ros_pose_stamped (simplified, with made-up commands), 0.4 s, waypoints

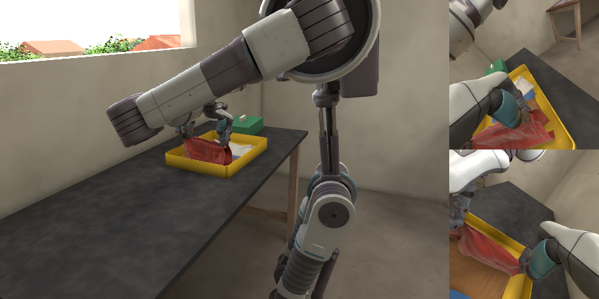R 561 -363 131, -1 0 -100, 24 97 0, 0, tips 18 43 152, 27 59 153, 6 63 153. L 366 -317 131, -1 0 -100, 24 97 0, 0, tips 20 -45 153, 30 -61 154, 6 -59 152. Base. Camera -16 906 565, 28 -90 -35, -96 -29 -3
right_pose: {position: {x: 0.5608, y: -0.3633, z: 0.1312}, orientation: {x: -0.119, y: -0.993, z: 0.001, w: 0.003}}
right_gripper: {position: 0.0000}
right_thumb: {thumb_x: 0.0178, thumb_y: 0.0427, thumb_z: 0.1520}
right_index: {index_x: 0.0267, index_y: 0.0589, index_z: 0.1534}
right_middle: {middle_x: 0.0061, middle_y: 0.0630, middle_z: 0.1527}
left_pose: {position: {x: 0.3659, y: -0.3175, z: 0.1307}, orientation: {x: -0.122, y: -0.992, z: -0.001, w: 0.004}}
left_gripper: {position: 0.0000}
left_thumb: {thumb_x: 0.0202, thumb_y: -0.0445, thumb_z: 0.1531}
left_index: {index_x: 0.0300, index_y: -0.0609, index_z: 0.1544}
left_middle: {middle_x: 0.0060, middle_y: -0.0588, middle_z: 0.1524}
base: {forward: 0.0000, left: 0.0000, turn_left: 0.000}

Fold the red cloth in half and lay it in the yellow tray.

right_pose: {position: {x: 0.5566, y: -0.3844, z: 0.1085}, orientation: {x: -0.119, y: -0.993, z: 0.001, w: 0.002}}
right_thumb: {thumb_x: 0.0235, thumb_y: 0.0630, thumb_z: 0.1454}
right_index: {index_x: 0.0286, index_y: 0.0453, index_z: 0.1478}
right_middle: {middle_x: 0.0064, middle_y: 0.0583, middle_z: 0.1505}
left_pose: {position: {x: 0.3612, y: -0.3386, z: 0.1081}, orientation: {x: -0.122, y: -0.993, z: 0.000, w: 0.003}}
left_thumb: {thumb_x: 0.0239, thumb_y: -0.0684, thumb_z: 0.1444}
left_index: {index_x: 0.0287, index_y: -0.0450, index_z: 0.1474}
left_middle: {middle_x: 0.0064, middle_y: -0.0549, middle_z: 0.1502}
